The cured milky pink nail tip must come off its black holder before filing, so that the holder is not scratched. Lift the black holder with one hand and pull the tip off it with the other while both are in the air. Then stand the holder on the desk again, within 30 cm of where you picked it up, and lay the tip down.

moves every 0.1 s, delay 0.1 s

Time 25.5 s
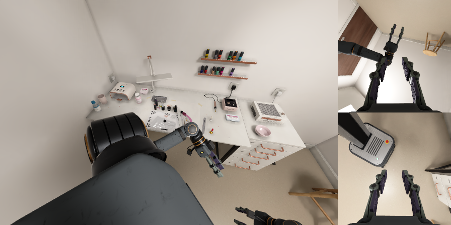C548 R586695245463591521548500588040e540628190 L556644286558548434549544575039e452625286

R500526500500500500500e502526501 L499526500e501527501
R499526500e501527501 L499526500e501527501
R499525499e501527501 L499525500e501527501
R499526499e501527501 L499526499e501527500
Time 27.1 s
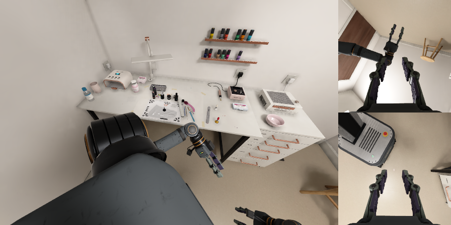C548 R586696245463591520548500588040e540628190 L556645286558548434549544575039e452625286

R499526499e500527501 L499526500e501527501
R500524499e501527500 L499525500e501527501
R500526499e501527501 L500526500e501527500
R500526500e501527501 L500526499e501527500
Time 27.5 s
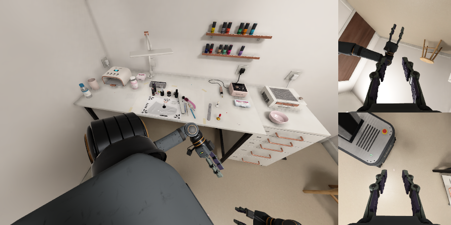C548 R586696245463591520548500588040e540628190 L556645286558548434549544575039e452625286

R499527500e501527501 L500527499e501527500
R499527500e500527501 L499527499e501527500
R499525499e500527501 L499526499e501527501
R499525499e501527500 L499525500e501527501
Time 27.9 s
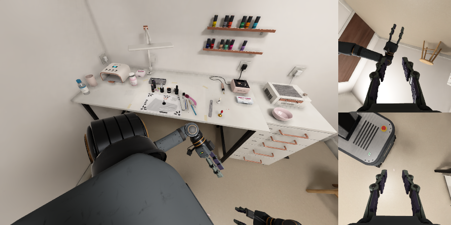C548 R586696245463591520548500588040e540628190 L556645286558548434549544575039e452625286

R500525499e501527501 L499525500e501527501
R500527500e501527501 L499526500e501527500
R500526500e501527501 L500526499e501527500
R500526500e501527501 L500526499e501527500
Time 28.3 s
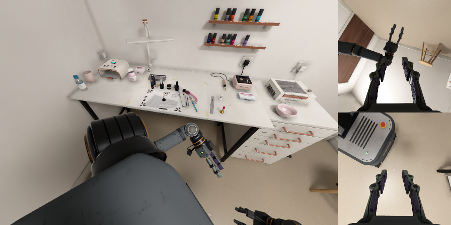C548 R586696245463591520548500588040e540628190 L556645287558548434549544575039e452625286

R499525500e500527501 L500526499e501527500
R499526499e500527501 L499526500e501527501
R499526499e500527501 L499526500e501527501
R500526499e501527501 L499526500e501527501
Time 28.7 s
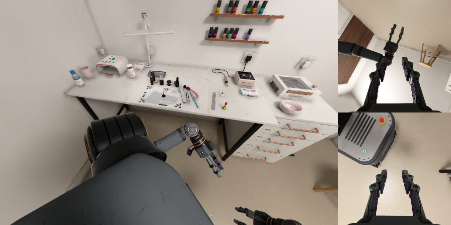C548 R586696245463591520548500588040e540628190 L556645286558548434549544575039e452625286

R500526500e501527501 L499525499e501527500
R500524500e500527501 L500523499e501527501
R500520500e500527500 L500520499e501527502
R499516500e500522500 L500516500e501522502
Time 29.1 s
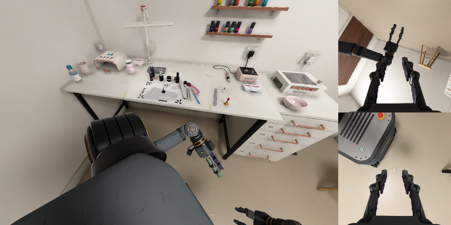C548 R586696245463591520548500588040e540628190 L556645286558548434549544575039e452625286

R499512499e500516500 L499512500e500516502
R499507499e500509500 L499507500e500509501
L499504499
R500501500
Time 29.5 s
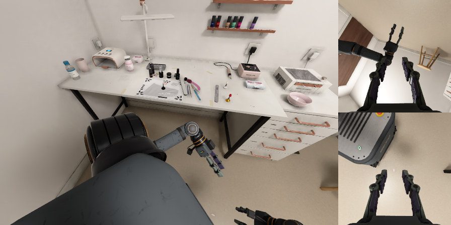C548 R586694245463591520548500588040e540628190 L556643286558548434549544575039e452625287

hold
hold
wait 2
R499502499 L500502500
R499506499e501506501 L500506500e501507501
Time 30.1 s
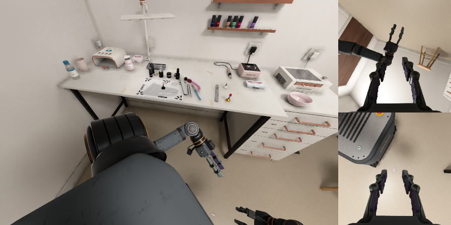C548 R586694245463591520548500588040e540628190 L556643286558548434549544575039e452625286

R500511499e501512501 L500511500e501512501
R500516500e501518501 L499516500e501518501
R500520500e501522501 L499520499e500522501
R499525500e501525501 L499525499e501525500
